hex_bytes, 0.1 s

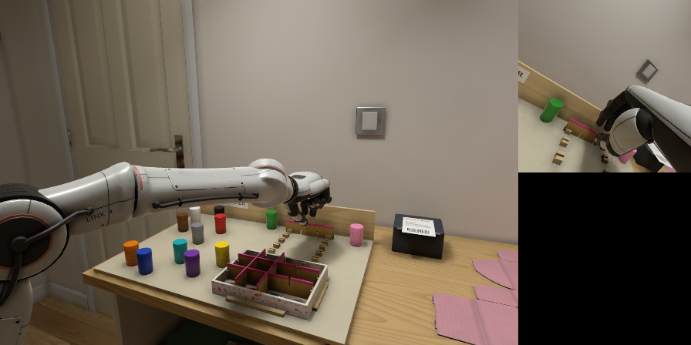R 126 318 845, 27 86 43, 49 -51 71, 14, tips 22 49 177, 34 84 178, 9 84 178, -14 57 94, -30 55 84. Base. Camera 410, -1 22 98, 100 2 0

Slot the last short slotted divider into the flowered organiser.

80A84A84B7E082B77AE5F800800800800800800800800800800800800800800800800800800
